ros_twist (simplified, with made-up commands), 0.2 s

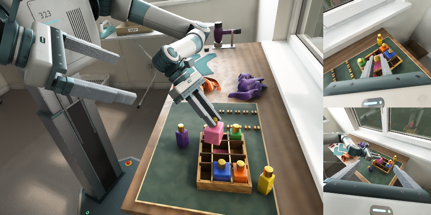R 475 -162 459, 36 71 -60, 74 -61 -28, 128. L 601 69 195, 67 -12 -74, -18 -98 0, 23. Camera 775 -442 636, -49 67 -56, 85 50 -15

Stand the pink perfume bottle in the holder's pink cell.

right_twist: {linear: {x: 0.000, y: 0.000, z: 0.000}, angular: {x: 0.00, y: 0.00, z: 0.00}}
right_gripper: {position: 0.128}
left_twist: {linear: {x: 0.042, y: 0.042, z: -0.056}, angular: {x: -0.01, y: 0.03, z: 0.64}}
left_gripper: {position: 0.013}
